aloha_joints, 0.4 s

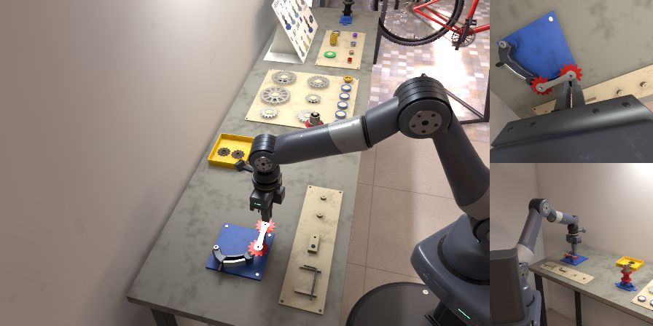R joints 39 44 66 -1 70 -166, 475 -339 101, -1 0 -100, -79 -61 1, 6. Torso joints 512. Base. Camera 838 255 929, -34 -66 -67, -87 49 -4
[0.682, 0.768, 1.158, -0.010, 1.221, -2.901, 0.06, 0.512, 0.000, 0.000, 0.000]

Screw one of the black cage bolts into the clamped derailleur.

[0.683, 0.775, 1.151, -0.011, 1.223, -2.902, 0.00, 0.512, 0.000, 0.000, 0.000]
